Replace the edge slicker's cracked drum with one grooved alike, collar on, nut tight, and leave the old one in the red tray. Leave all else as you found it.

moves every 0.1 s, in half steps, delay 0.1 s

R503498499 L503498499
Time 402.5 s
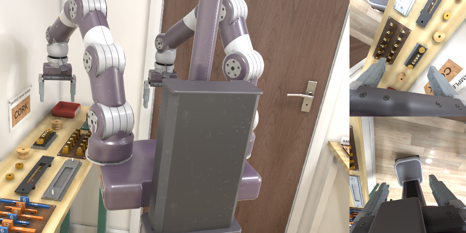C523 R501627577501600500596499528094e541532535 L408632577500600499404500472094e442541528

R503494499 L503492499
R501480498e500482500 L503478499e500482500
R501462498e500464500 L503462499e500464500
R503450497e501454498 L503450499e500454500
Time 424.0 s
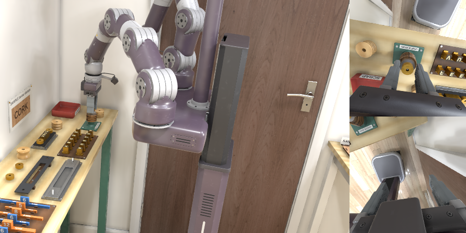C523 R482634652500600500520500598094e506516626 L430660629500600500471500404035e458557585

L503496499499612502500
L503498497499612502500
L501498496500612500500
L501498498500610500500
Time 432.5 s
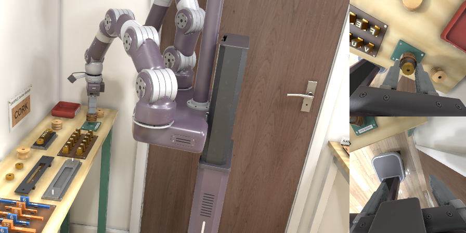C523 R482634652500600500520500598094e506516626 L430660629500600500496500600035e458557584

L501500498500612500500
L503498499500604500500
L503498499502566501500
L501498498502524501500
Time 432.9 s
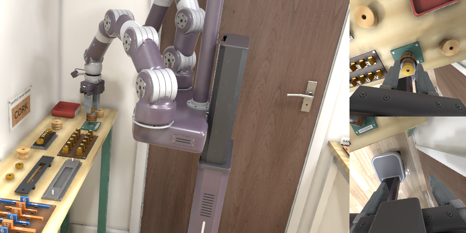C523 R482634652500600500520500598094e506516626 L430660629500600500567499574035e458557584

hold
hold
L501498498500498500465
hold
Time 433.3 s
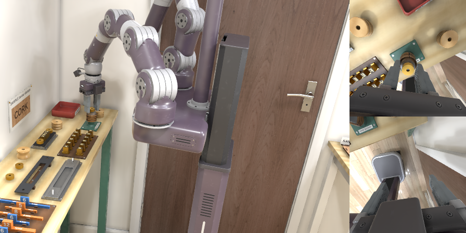C523 R482634652500600500520500598094e506516626 L430660629500600501570499571035e458557584

hold
L501498496
L501498496500492500500
L501498496500454500500
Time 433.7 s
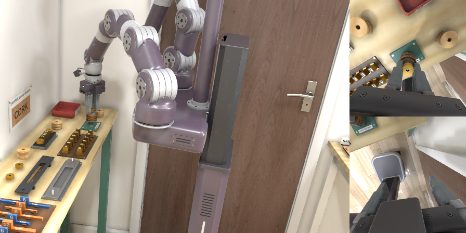C523 R482634652500600500520500598094e506516626 L430660629500600501569499572024e458557584

L501498496500414500500
L503498499500394500500
L503498499500390500500
L503498499500388500500
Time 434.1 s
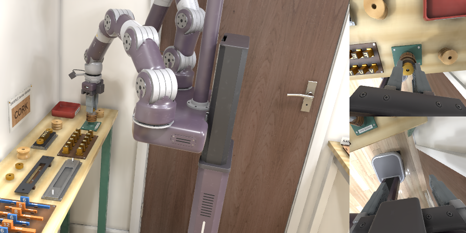C523 R482634652500600500520500598094e506516626 L430660629500600501514499599025e458557584

L503498499501388498500
L503498499501388498500
L501498498500390500500
L501498498500390500500
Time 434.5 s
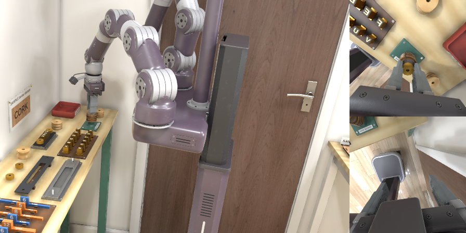C523 R482634652500600500520500598094e506516626 L430660629499600500436500577024e459557584

L501498498503390499500
L501498498503390499500
L501498498500390500500
L501498498500390500500
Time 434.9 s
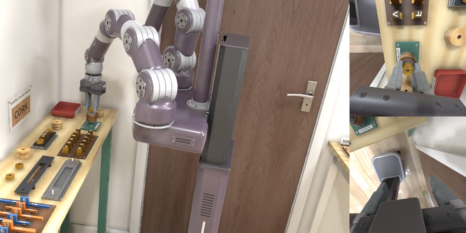C523 R482634652500600500520500598094e506516626 L430660629499600500400499506024e458557584

L501498498501390498500
L501498498503390499500
L501498498502388501500
L501498498500388500500
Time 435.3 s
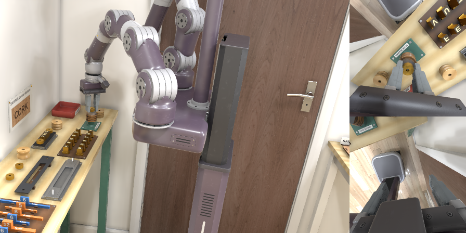C523 R482634652500600500520500598094e506516626 L430660629500600499428499431024e458557584

L501498498501388498500
L501498498500390500500
L501498498500390500500
L501498498502388501500
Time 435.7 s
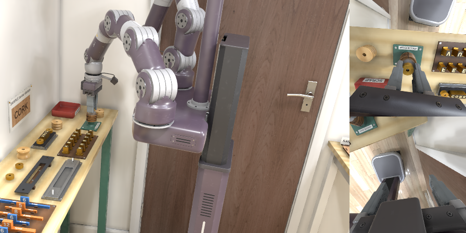C523 R482634652500600500520500598094e506516626 L430660629501600499502499400024e458558584

L501498498502388501500
L501498498500390500500
L501498498500390500500
L501498498502390501500
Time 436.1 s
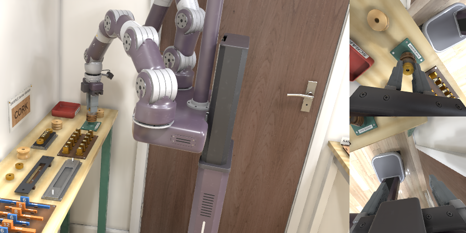C523 R482634652500600500520500598094e506516626 L430660629501600499575499434024e458558584

L501498498502390501500
L501498496502388501500
L501498496500396500500
L501498496500434500500
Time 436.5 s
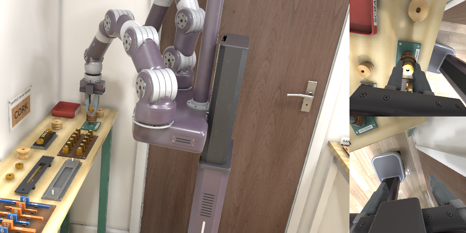C523 R482634652500600500520500598094e506516626 L430659629500600501600500510024e458557584

L501498496500476500500
hold
hold
L501498496500508500511
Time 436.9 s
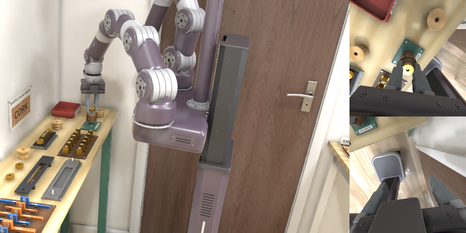C523 R482634652500600500520500598094e506516626 L430659629500600501596500529024e458557584

L501498496500520500500
L501498496500542500500
L501496498500566500500
Re501500498 L500498500500588500500e496496505
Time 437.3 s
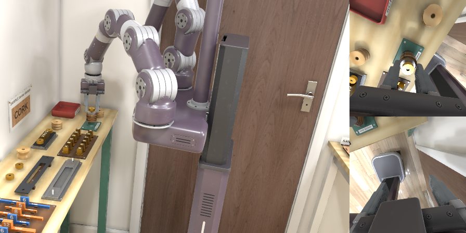C523 R482634652500600500520500598094e506516626 L430659629500600500600500507035e458557584

L502498501500602500500
L503500497500610500500
L501498496499610502500
L501498496499610502500
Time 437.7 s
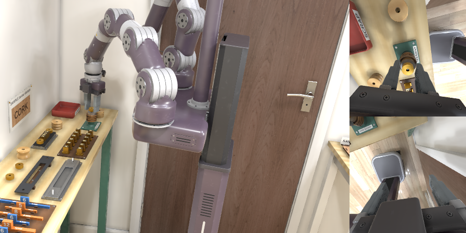C523 R482634652500600500520500598094e506516626 L430659629501600500577499436035e458556584

L501498498500610500500
L501498498500612500500
L501498498500610500500
L501498498500610500500
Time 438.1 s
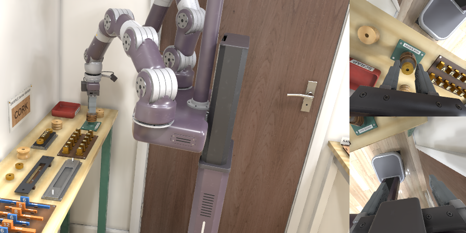C523 R482634652500600500520500598094e507516626 L430659629500600500505500400035e458557584

L501498498500610500500
L501498498499610502500
L503498499499610502500
L503498499500610500500
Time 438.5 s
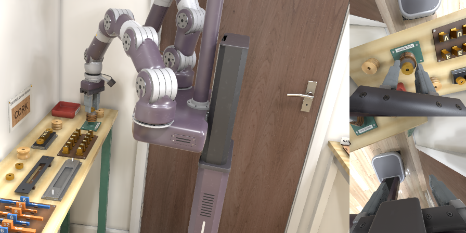C523 R482634652500600500520500598094e507516626 L430659629500600499431499428035e458557584

L501498498500612500500
L499498497500610500500
L501498498500610500500
L501498496500610500500
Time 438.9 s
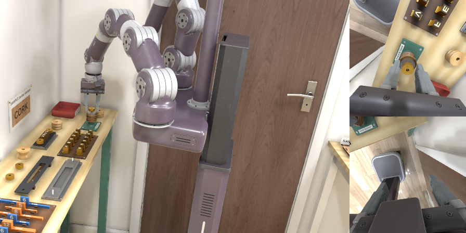C523 R482634652500600500520500598094e507516626 L430659629500600500400500503035e458557584

L503498497499610502500
L501498498501612503500
L501498498500612500500
L501498498500610500500
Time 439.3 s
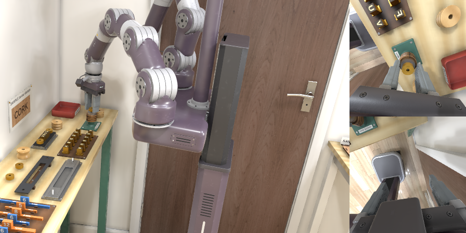C523 R482634652500600500520500598094e506516626 L430659629500600500434500575035e458556584

L501498498500610500500
L501498498500610500500
L503498499499612502500
L503498497499610502500
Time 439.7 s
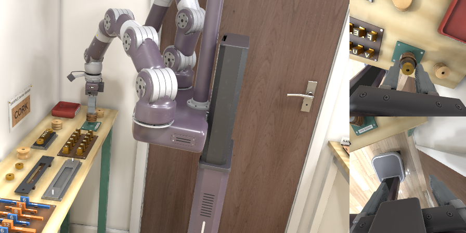C523 R482634652500600500520500598094e507516626 L430659629500600500511500599035e458557584

L501498496500602500500
L501500498500564500500
L501500498502524501500
hold
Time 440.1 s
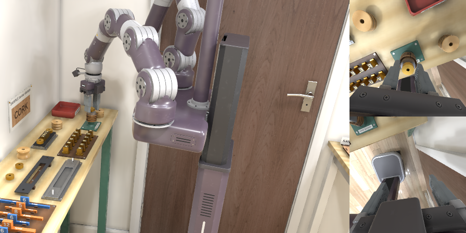C523 R482634652500600500520500598094e507516626 L430660629500600500565500576035e458557584

hold
L501498498500500500465
hold
hold
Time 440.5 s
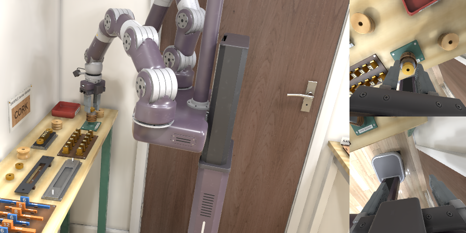C523 R482634652500600500520500598094e507516626 L430659629500600500565500576025e458556584

hold
L501498498500492500500
L501498498500454500500
L501498498500414500500
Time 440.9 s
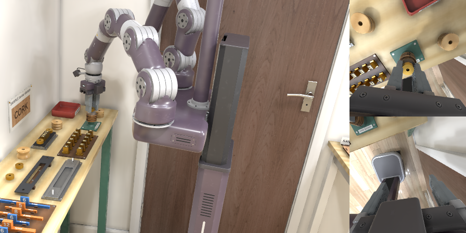C523 R482634652500600500520500598094e507516626 L430659629500600500560500580025e458556584

L501498498500394500500
L501498498501392498500
L501498498501392498500
L501498498500390500500
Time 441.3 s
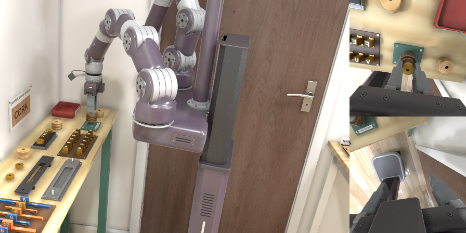C523 R482634652500600500520500598094e507516626 L430659629500600500488500599025e458557584

L501498498500390500500
L501498498502392501500
L501498498502390501500
L501498498501392498500
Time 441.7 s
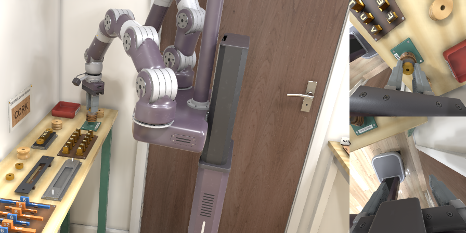C523 R482634652500600500520500598094e507516626 L430659629500600500419500559025e458557584

L501498498503392499500
L501498498502390501500
L501496498500390500500
L501496498501390498500
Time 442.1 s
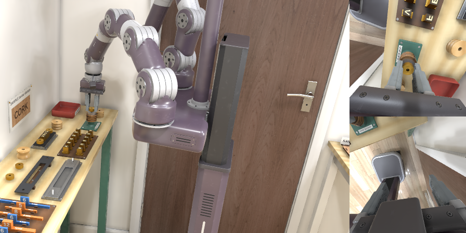C523 R482634652500600500520500598094e507516626 L430659629500600500402500482025e458557584

L501496498501390498500
L501496498500392500500
L501496498500392500500
L501496498503390499500
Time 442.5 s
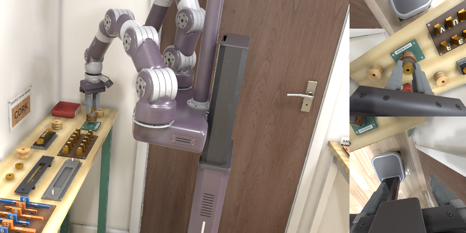C523 R482634652500600500520500598094e507516626 L430659629500600499445499416025e458557584

L501496498503390499500
L501496498502390501500
L501496498502390501500
L501496498503392499500
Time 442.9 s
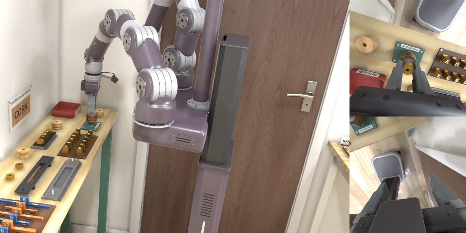C523 R482634652500600500520500598094e507516626 L430659629500600499524500403025e458557584

L501494498503392499500
L501494498502392501500
L501494498500392500500
L501492498500390500500
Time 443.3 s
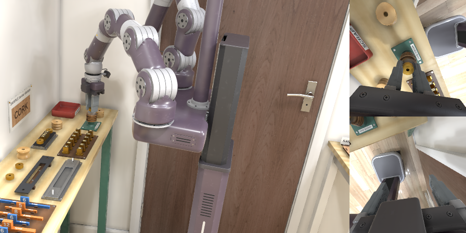C523 R482634652500600500520500598094e507516626 L430659629500600500587500450025e458557584

L501492498502390501500
L501492498502398501500
L501494498500436500500
L503498499500476500500
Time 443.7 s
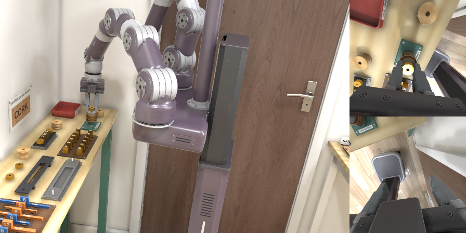C523 R482633652500600500520500598094e506516626 L430658629500600500597500523025e458556584

hold
hold
R501498498500500500460 L501486496
R501498498500500500460 L500472494
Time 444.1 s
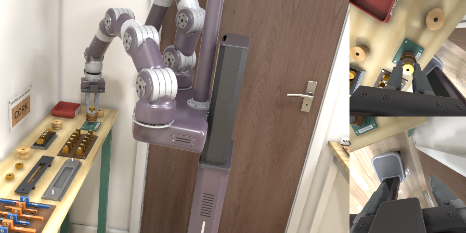C523 R482634652500600500520500598089e506516626 L430658629500600500596500527025e459555584

R501498496500500500477 L499460487
R500500496 L495456474
R486504491 L487460450
R467510486500498500500 L479470426
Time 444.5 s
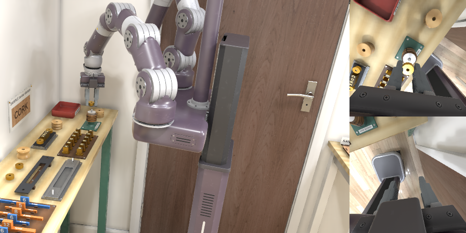C523 R481634652500600500520500598050e505517626 L429650625500600501596500527025e459548578

R443518476500494500500 L475484412498500499500
R426526468500494500500 L474496405
R417530465499494502500 L473504402
R414530461499494502500 L473506402
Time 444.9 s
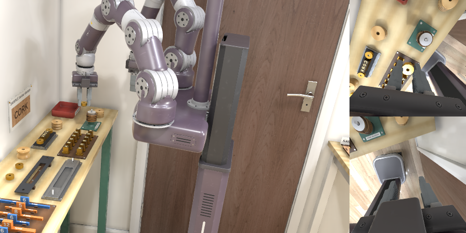C523 R468639647501600500517500599050e493520630 L424647607500600501596500527025e456541568

R413530459499494502500 L473506402
R414530457499494502500 L474506403
R416530456499492502500 L475506407
R416530456499492504500 L478506415
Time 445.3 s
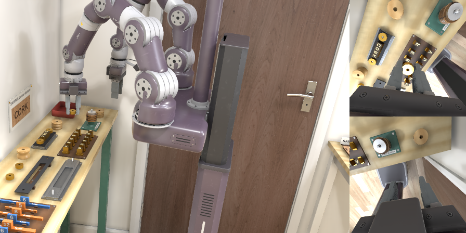C523 R450646639501600500512499599050e477527628 L418649587500600501596499527025e452538557

R422528458499494504500 L483504436
R429526461499494502500 L490502458
R447518470 L497498480
R465512480 L500498494
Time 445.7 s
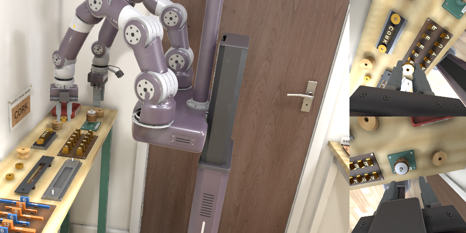C523 R434652631501600501507499600050e466534625 L414650575500600500596500527025e450537553

R485504490
R497500497499498502500
hold
hold
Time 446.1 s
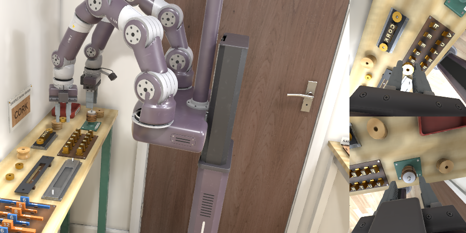C523 R430653629500600500506500600050e465535624 L414650575500600500596500527025e450537553

R504510501
R505524504
R503530503
R504530501499502502500
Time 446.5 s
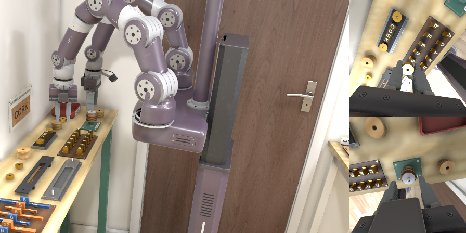C523 R430657630500600500506500600050e462538625 L414650575500600500596500527025e450537553

R504528500
R504524500
R500512500
R500502500
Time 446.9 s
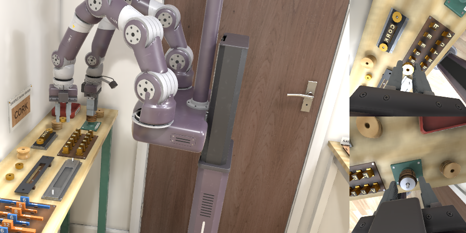C523 R431662630500600500507500600050e460542625 L414650575500600500596500527025e450537553

hold
hold
R503498499500500500474
hold
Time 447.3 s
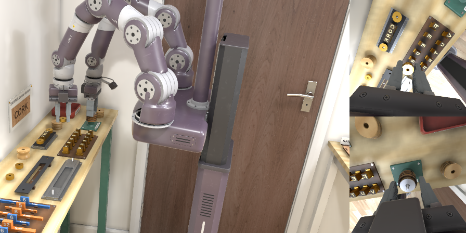C523 R431662630500600500507500600048e460542625 L414650575500600500596500527025e450537553

hold
hold
R501490498
R501472498
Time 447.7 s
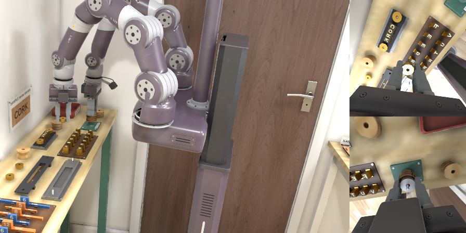C523 R431662630500600500507500600033e460541625 L414650575500600500596500527025e450537553

R502456501
R502446501
R496452511
R485470529
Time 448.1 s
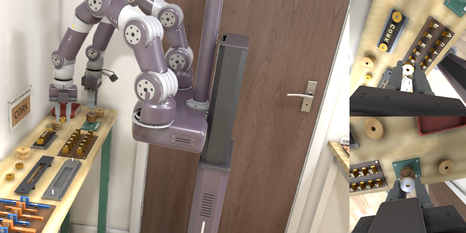C523 R430652631499600500507500600033e465535625 L414650575500600500596500527025e450537553

R471496549
R460522566502498501500
R455540575
R459550576
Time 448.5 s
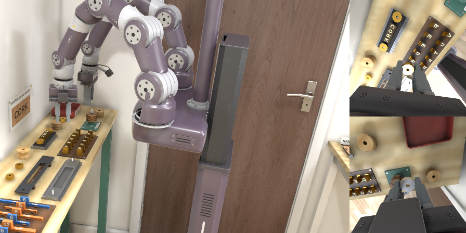C523 R422656644500600499506501600033e460541633 L414650575500600500596500527025e450537553

R466560562502500501500
R480572537
R492572516
R499560504
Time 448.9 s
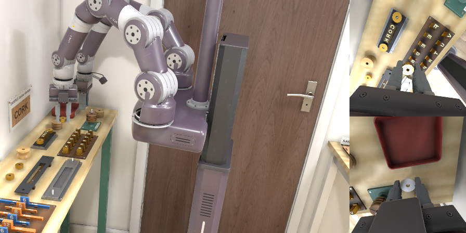C523 R417670653501600500506500600033e452554640 L414650575500600500596500527025e450537553

R503544499
R503530497502500501500
R503518499
hold
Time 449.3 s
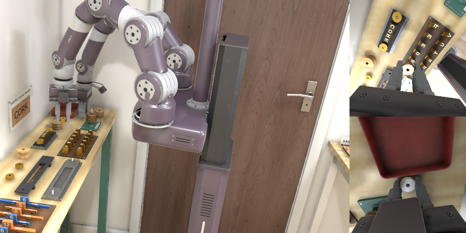C523 R417677653500600501506499600033e450560641 L414650575500600500596500527025e450537553

hold
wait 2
R501500498500500500523
hold
hold
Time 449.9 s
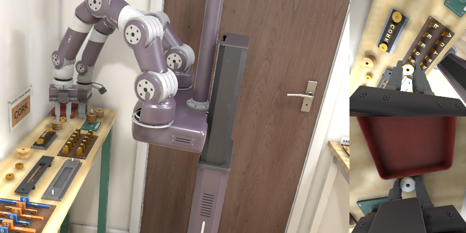C523 R417677653500600500506500600054e450560641 L414650575500600500596500527025e450537553

hold
R503488499
R503466499
R504438495
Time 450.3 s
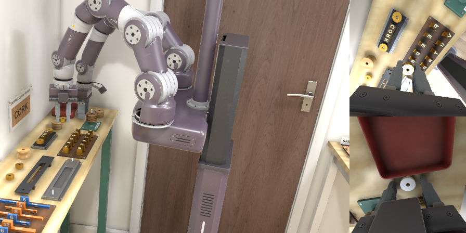C523 R417675653500600500506500600056e451557640 L414650575500600500596500527025e450537553

R507414486
R518406468
R531416445
R543438426
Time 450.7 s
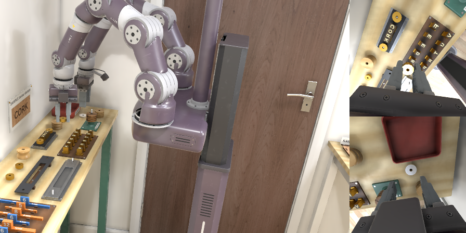C523 R421657647500600501506499600056e459542634 L414650575500600500596500527025e450537553

R549462416
R546492423
R534524442
R522548463
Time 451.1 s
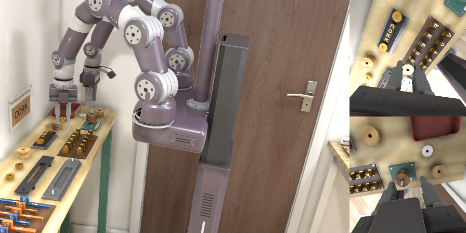C523 R430655632500600501506499600056e464537626 L414650575500600500596500527025e450537553

R511560483
R504556495
R503544499
R503528499
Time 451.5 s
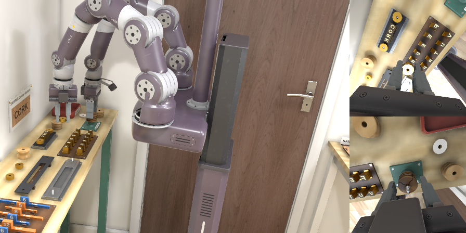C523 R431667630500600501506499600056e457545625 L414650575500600500596500527025e450537553

hold
R503500499
R503498499
hold
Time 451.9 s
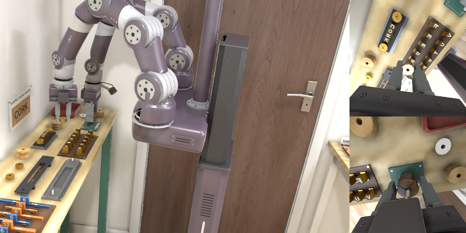C523 R431668630500600501506499600056e457546625 L414650575500600500596500527025e450537553

R501498498500500500478
hold
hold
hold
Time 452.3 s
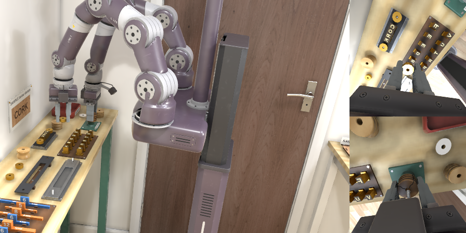C523 R431668630500600501506499600043e457546625 L414650575500600500596500527025e450537553

R502488501
R502470501
R503456499
R503446499
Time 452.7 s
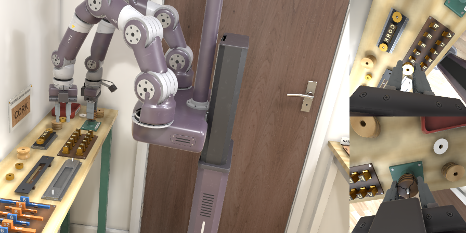C523 R431663630500600501506499600043e460542625 L414650575500600500596500527025e450537553

R501440498
R500434500
R493438506
R484448515
